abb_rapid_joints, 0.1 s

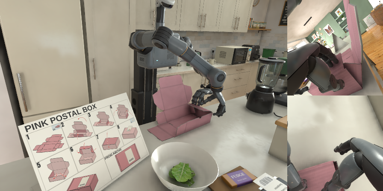R joints 96 31 -109 89 107 -44 28, 525 29 1011, -45 -20 -87, 62 63 -46, 96, tips 17 -13 122, 29 104 124, 6 110 124, -15 74 121. L joints 3 47 -28 121 99 -48 -63, 412 43 999, 7 -54 -84, -9 84 -54, 45, tips 17 -16 123, 26 -77 125, 6 -78 125, -15 -78 121. Torso joints 812. Base. Camera 1090 -870 1448, -76 55 -35, 57 82 2
T_ROB_R: MoveAbsJ [96.5,31.2,-108.7,89.2,107.3,-44.4,28.0], vmax, fine, tool0;
T_ROB_R: g_MoveTo 96.0;
T_ROB_R: Set_thumb [17.1,-12.8,121.9];
T_ROB_R: Set_index [28.9,104.2,124.1];
T_ROB_R: Set_middle [5.6,110.4,123.9];
T_ROB_R: Set_ring [-15.0,73.7,121.2];
T_ROB_L: MoveAbsJ [2.8,46.7,-27.8,120.5,98.7,-48.3,-63.3], vmax, fine, tool0;
T_ROB_L: g_MoveTo 45.0;
T_ROB_L: Set_thumb [16.6,-16.1,123.5];
T_ROB_L: Set_index [26.3,-77.2,124.9];
T_ROB_L: Set_middle [5.6,-78.0,124.8];
T_ROB_L: Set_ring [-15.3,-77.7,121.1];
Set_torso [812.4];
Set_base [0.0,0.0,0.0];

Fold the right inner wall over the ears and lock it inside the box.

T_ROB_R: MoveAbsJ [96.1,31.2,-111.2,91.9,104.6,-41.1,31.1], vmax, fine, tool0;
T_ROB_R: g_MoveTo 95.5;
T_ROB_R: Set_thumb [16.9,-13.0,122.5];
T_ROB_R: Set_index [29.4,105.2,124.0];
T_ROB_R: Set_ring [-15.4,74.6,120.9];
T_ROB_L: MoveAbsJ [2.9,46.7,-28.2,120.4,98.2,-48.3,-63.0], vmax, fine, tool0;
T_ROB_L: g_MoveTo 44.6;
T_ROB_L: Set_index [26.3,-77.4,125.1];
T_ROB_L: Set_middle [5.6,-77.2,124.9];
